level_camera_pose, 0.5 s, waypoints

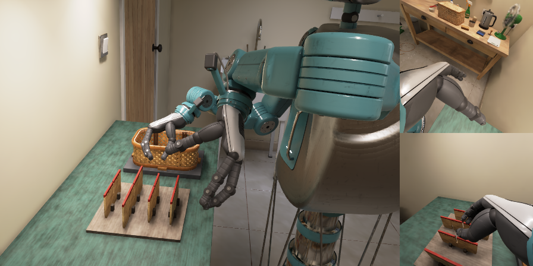R -91 456 900, -5 73 -68, -100 0 8, 23, tips 15 28 124, 21 66 125, 4 66 125. L 1 295 520, -75 61 -25, -55 -38 74, 96, tips 15 12 123, 21 -106 124, 4 -106 125. Base. Camera 623, 3 39 92, 100 -7 0
R477614475495573432400500508023t500500500i500500500m500500500 L500574380425561475445462574096t500500500i500500500m500500500 B500500500

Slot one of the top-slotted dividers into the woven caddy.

R477621475494573432400500508023t500499500i500500501 L500581380425561475445462574096
